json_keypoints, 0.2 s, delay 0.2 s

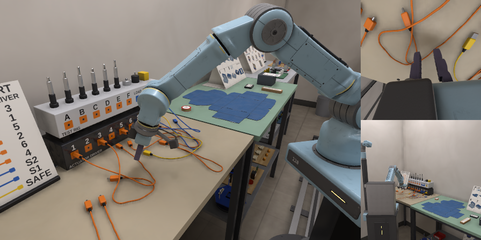R 725 -86 935, 31 -7 -95, -20 -98 0, 24. Base. Camera 733 525 1325, -20 -89 -41, -98 22 1
{"arm": {"points": [687.2, -78.4, 1048.9, 729.0, -64.7, 935.2, 720.3, -107.6, 935.2]}, "base": [0.0, 0.0, 0.000]}

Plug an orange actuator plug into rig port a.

{"arm": {"points": [670.3, -55.0, 1049.4, 702.5, -35.5, 933.4, 699.8, -79.2, 933.5]}, "base": [0.1, 0.0, 0.000]}
